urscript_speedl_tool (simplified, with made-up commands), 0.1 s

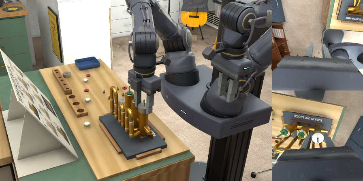R 29 573 931, 0 100 0, 64 0 -77, 46. L 259 459 814, 0 100 0, -44 0 90, 29. Base. Camera 1583, 0 48 88, 100 -1 0

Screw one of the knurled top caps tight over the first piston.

right: speedl(in_tool([0.000, 0.000, 0.000, 0.00, 0.00, 0.00]), a=5)
right: rq_move(184)
left: speedl(in_tool([0.000, 0.000, 0.000, 0.00, 0.00, 0.00]), a=5)
left: rq_move(188)
set_base([0.000, 0.000, 0.00])
